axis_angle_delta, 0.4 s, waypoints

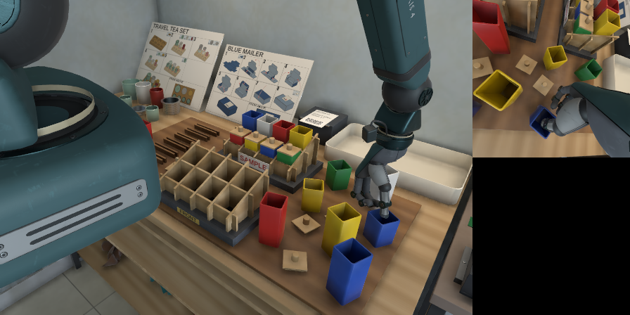R 570 -137 75, -25 -55 -80, 33 73 -60, 13, tips 15 38 124, 23 65 100, 3 68 106. Base. Camera 19 -326 498, 57 64 -51, 75 -67 0

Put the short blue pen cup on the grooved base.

position: -0.3 -0.4 -1.5; rotation: -0.38 -0.38 0.84 0.8; gripper: 1.3; thumb: 0.0 0.0 0.0; index: 0.0 -0.1 0.0; middle: 0.0 -0.1 0.0
